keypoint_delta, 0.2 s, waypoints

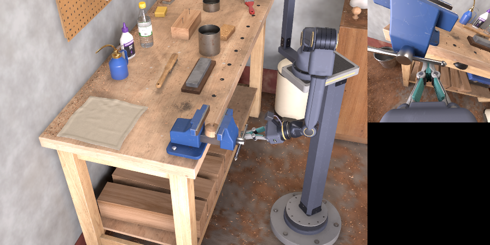R 157 1086 1231, -89 35 30, 18 -32 93, 0. Camera 1119, -4 64 77, 100 6 0

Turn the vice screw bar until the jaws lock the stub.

R493454489500500500502496508
